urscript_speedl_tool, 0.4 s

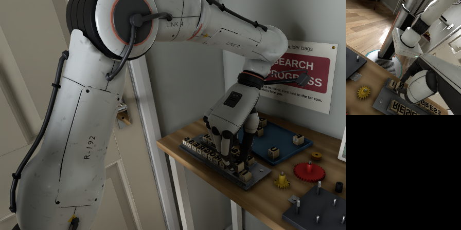R 100 436 555, 0 100 1, -82 1 -58, 5, tips 22 48 176, 22 86 177, 9 63 90, -14 60 80, -31 59 72. Camera 494, -7 45 89, 99 15 0

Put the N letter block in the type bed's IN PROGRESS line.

speedl(in_tool([0.001, 0.000, 0.043, 0.00, 0.00, 0.01]), a=5)
rq_move(255)
set_thumb([0.000, -0.004, 0.000])
set_index([0.000, 0.003, 0.000])
set_middle([0.000, 0.000, 0.000])
set_ring([0.001, 0.002, -0.002])
set_little([0.000, 0.000, 0.000])
